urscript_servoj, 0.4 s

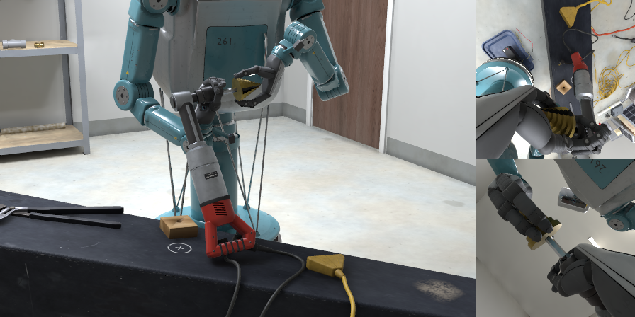R joints -1 10 -21 95 14 80 -28, 432 -177 814, 91 -7 41, -40 8 91, 0, tips 15 52 118, 22 54 124, 5 39 117. L joints 40 11 -44 124 57 -90 159, 381 -96 798, -6 -99 -12, 8 -13 99, 53, tips 14 -13 124, 21 -81 125, 4 -80 125. Torso joints 142. Camera 1961 -900 1101, -86 43 -27, 45 89 0
servoj([-0.0250, 0.1815, -0.3686, 1.6502, 0.2415, 1.3917, -0.4933]) # right
rq_move(255) # right
set_thumb([0.015, 0.052, 0.118]) # right
set_index([0.022, 0.054, 0.124]) # right
set_middle([0.005, 0.039, 0.117]) # right
servoj([0.6933, 0.1908, -0.7682, 2.1641, 0.9864, -1.5675, 2.7717]) # left
rq_move(115) # left
set_thumb([0.014, -0.013, 0.124]) # left
set_index([0.021, -0.081, 0.125]) # left
set_middle([0.004, -0.080, 0.125]) # left
set_torso([0.142])

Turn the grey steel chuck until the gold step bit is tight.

servoj([-0.0363, 0.1773, -0.3681, 1.6712, 0.2395, 1.3603, -0.5100]) # right
set_thumb([0.024, 0.088, 0.090]) # right
set_index([0.019, 0.022, 0.103]) # right
set_middle([0.005, 0.035, 0.115]) # right
servoj([0.6898, 0.1926, -0.7697, 2.1672, 0.9861, -1.5653, 2.7710]) # left
rq_move(155) # left
set_thumb([0.019, -0.064, 0.106]) # left
set_index([0.020, -0.046, 0.115]) # left
set_middle([0.005, -0.061, 0.120]) # left
